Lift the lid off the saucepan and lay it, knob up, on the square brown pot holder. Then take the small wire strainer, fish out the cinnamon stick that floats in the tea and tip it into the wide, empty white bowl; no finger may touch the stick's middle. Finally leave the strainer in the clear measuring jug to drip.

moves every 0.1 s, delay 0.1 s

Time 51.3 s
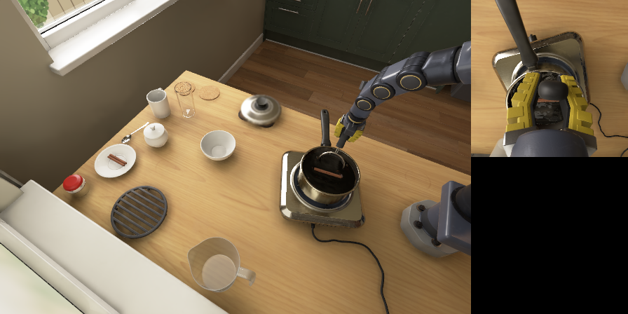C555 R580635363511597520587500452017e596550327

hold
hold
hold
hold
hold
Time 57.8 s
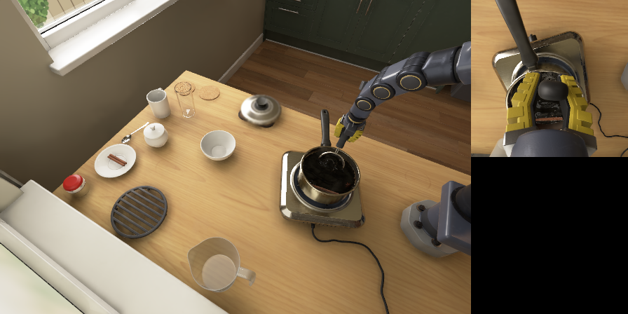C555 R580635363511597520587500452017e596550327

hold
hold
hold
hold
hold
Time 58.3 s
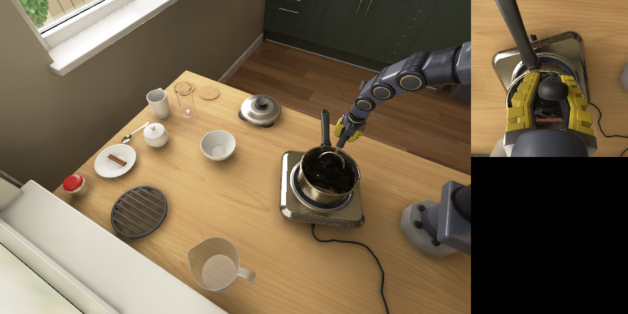C555 R580635363511597520587500452017e596550327

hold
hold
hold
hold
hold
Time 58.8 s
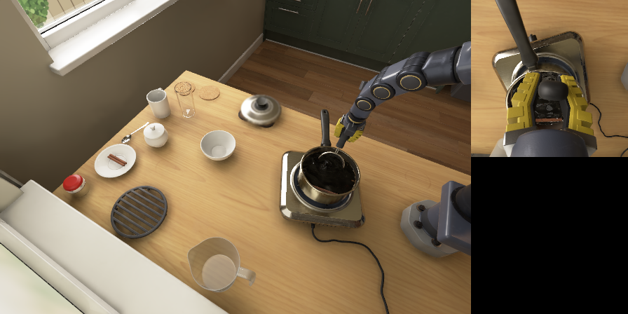C555 R580635363511597520587500452017e596550327

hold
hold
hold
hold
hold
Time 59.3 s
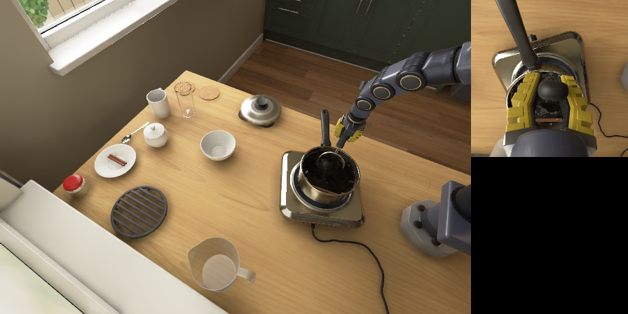C555 R580635363511597520587500452017e596550327

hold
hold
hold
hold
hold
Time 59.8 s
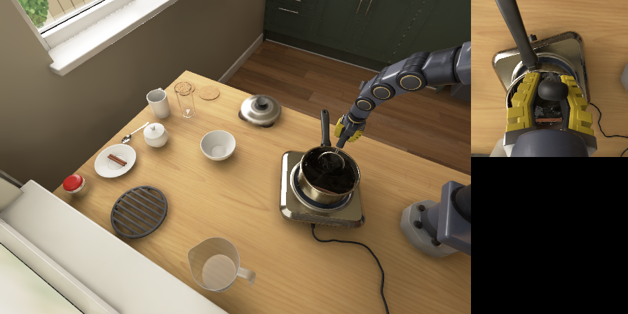C555 R580635363511597520587500452017e596550327

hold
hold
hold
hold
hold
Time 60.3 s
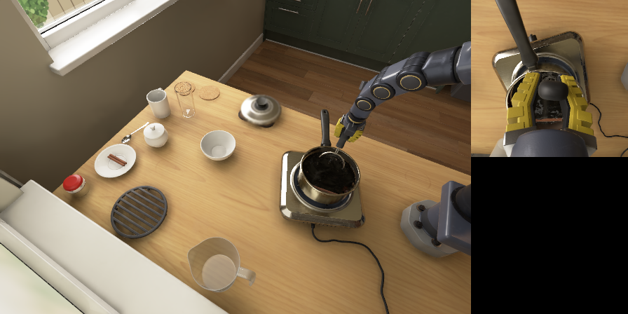C555 R580635363511597520587500452017e596550327

hold
hold
hold
hold
hold
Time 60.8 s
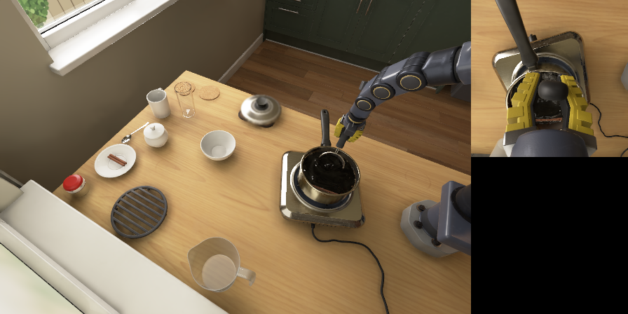C555 R580635363511597520587500452017e596550327

hold
hold
hold
hold
hold
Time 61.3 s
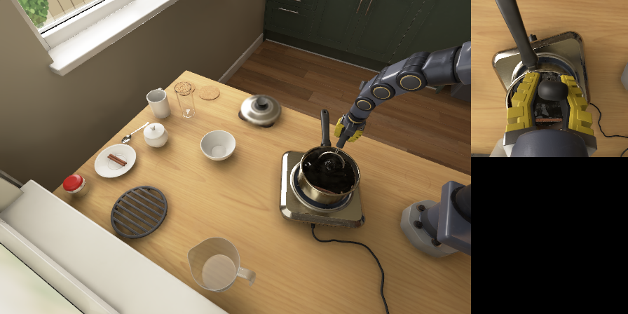C555 R580635363511597520587500452017e596550327

hold
hold
hold
hold
hold
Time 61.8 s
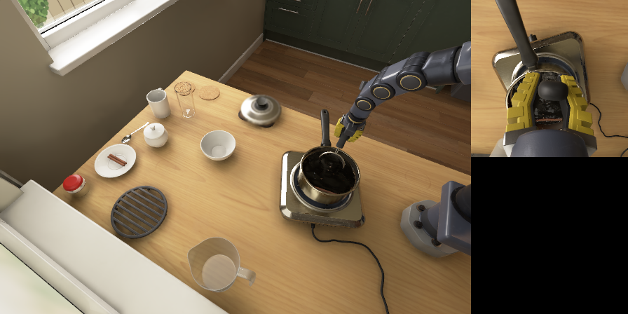C555 R580635363511597520587500452017e596550327

hold
hold
hold
hold
hold
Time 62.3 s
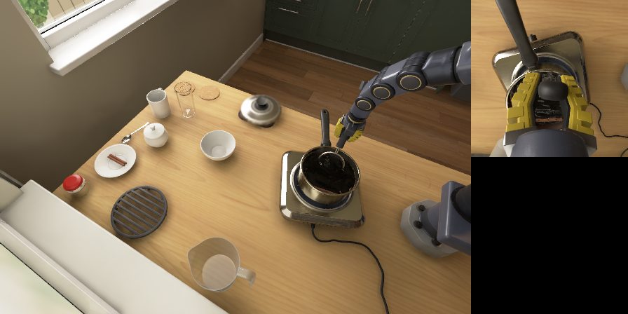C555 R580635363511597520587500452017e596550327

hold
hold
hold
hold
hold
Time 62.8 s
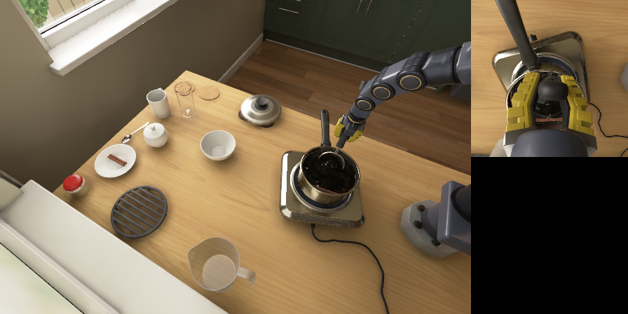C555 R580635363511597520587500452017e596550327

hold
hold
hold
hold
hold
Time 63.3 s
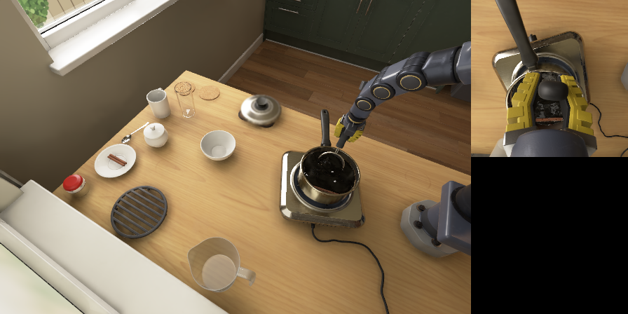C555 R580635363511597520587500452017e596550327

hold
hold
hold
hold
hold
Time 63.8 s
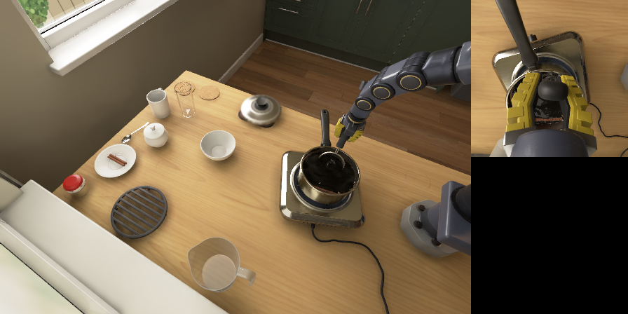C555 R580635363511597520587500452017e596550327

hold
hold
hold
hold
hold
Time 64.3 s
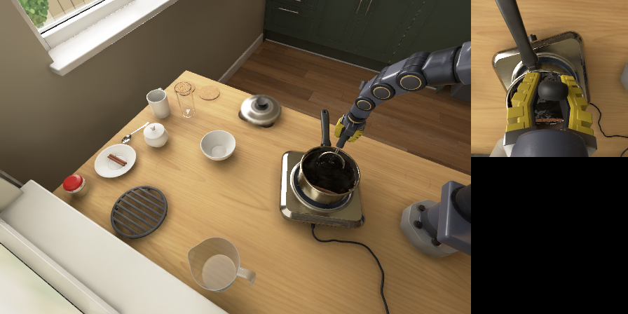C555 R580635363511597520587500452017e596550327

hold
hold
hold
hold
hold
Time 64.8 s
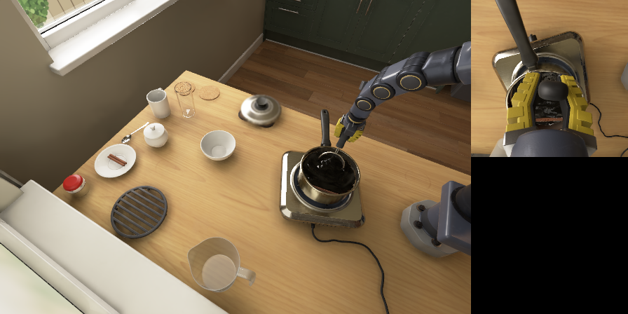C555 R580635363511597520587500452017e596550327

hold
hold
hold
hold
hold
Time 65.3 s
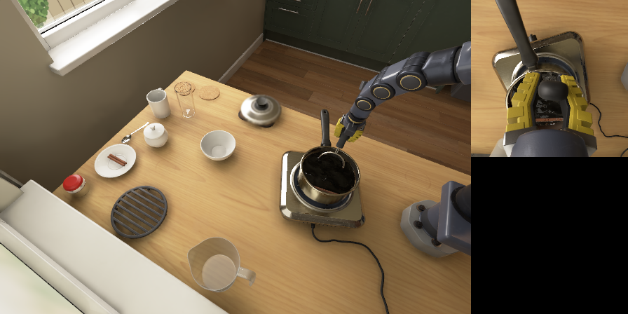C555 R580635363511597520587500452017e596550327

hold
hold
hold
hold
hold
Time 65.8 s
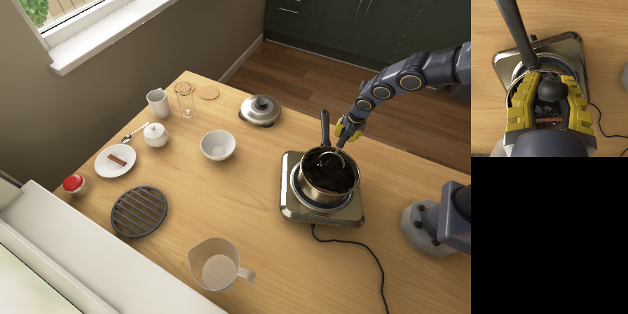C555 R580635363511597520587500452017e596550327

hold
hold
hold
hold
hold
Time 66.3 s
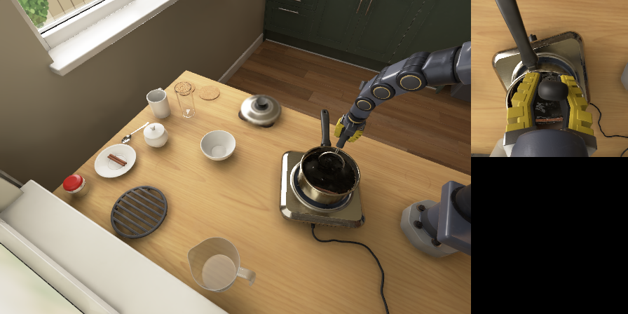C555 R580635363511597520587500452017e596550327

hold
hold
hold
hold
hold
